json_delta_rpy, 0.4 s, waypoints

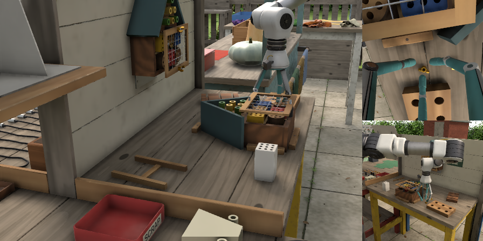R 319 -424 881, 0 0 -100, 41 -91 0, 32, tips 0 -22 199, 20 11 200, -20 11 199. Base. Camera 738 821 1310, -9 -94 -34, -99 10 -2

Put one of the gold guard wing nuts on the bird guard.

{"arm": {"position": {"x": -4.7, "y": -11.2, "z": 2.8}, "rotation": {"roll": -0.3, "pitch": -0.2, "yaw": -20.1}, "index": {"index_x": -0.3, "index_y": 0.2, "index_z": -0.2}, "middle": {"middle_x": 0.3, "middle_y": -0.4, "middle_z": -0.1}}, "base": {"forward": 0.0, "left": 0.2, "turn_left": 0.0}}
